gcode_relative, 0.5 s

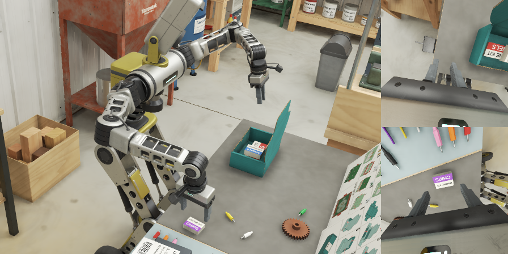R 463 -450 72, 1 19 -98, -100 9 1, 75. L 422 259 142, 26 0 -97, 1 -100 0, 29. Base. Camera 842 -1420 1020, -34 78 -53, 89 45 9

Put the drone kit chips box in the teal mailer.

T1 G91 G1 X-3.3 Y-0.1 Z-53.5 A0.1 B0.0 C-0.5 S74.9
